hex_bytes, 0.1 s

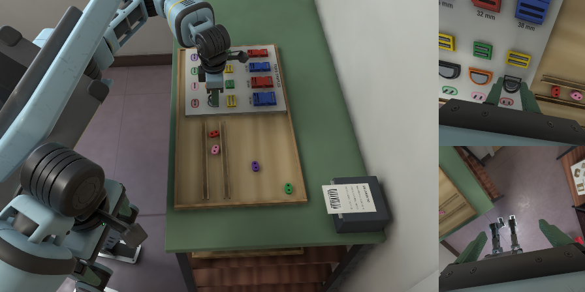R -191 596 225, 0 100 0, -27 0 -96, 110. L -30 855 778, 0 100 1, 5 1 -100, 35. Base. Camera 907, -2 82 57, 100 2 0

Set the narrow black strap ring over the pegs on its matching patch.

8008008008008008000007FC8028278017F07FFFFF800800800
